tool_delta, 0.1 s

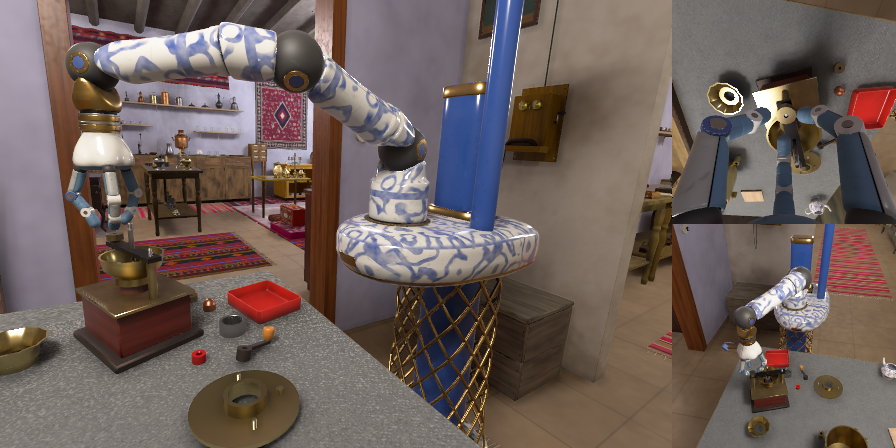R -393 143 616, 1 100 -1, 99 -1 17, 35, tips 0 -26 147, 23 12 146, -22 13 146. Base. Camera 1140, 1 22 98, 100 -4 0

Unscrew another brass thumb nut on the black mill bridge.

R500500502501500500501t500500499i500500500m500500500 B500500500
